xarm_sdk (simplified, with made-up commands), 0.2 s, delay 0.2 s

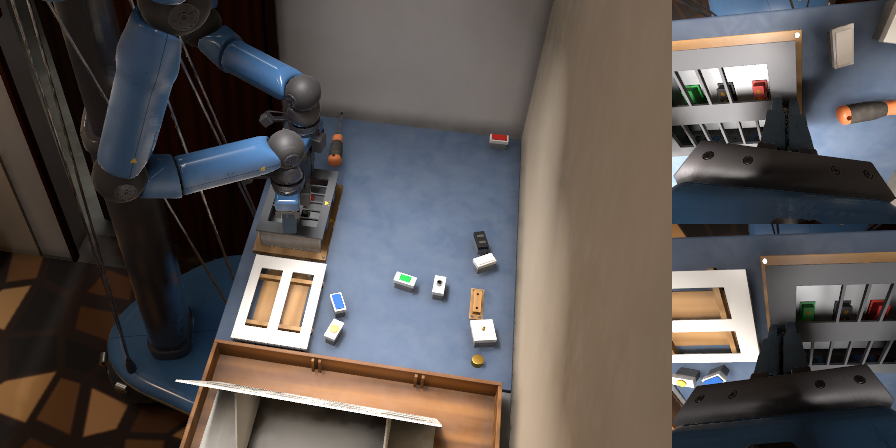R 236 -167 899, 0 0 -100, 10 99 0, 8. L 280 1 899, 0 0 -100, 50 87 0, 8. Base. Camera 237 -1322 2214, 6 66 -75, 100 -8 0
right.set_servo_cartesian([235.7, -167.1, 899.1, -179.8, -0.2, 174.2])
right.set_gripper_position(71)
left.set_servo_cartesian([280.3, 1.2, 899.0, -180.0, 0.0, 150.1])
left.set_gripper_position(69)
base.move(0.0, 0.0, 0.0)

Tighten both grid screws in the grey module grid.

right.set_servo_cartesian([235.8, -167.2, 899.2, -179.8, -0.2, 123.1])
right.set_gripper_position(0)
left.set_servo_cartesian([280.3, 0.3, 900.1, -180.0, 0.0, 98.8])
left.set_gripper_position(0)
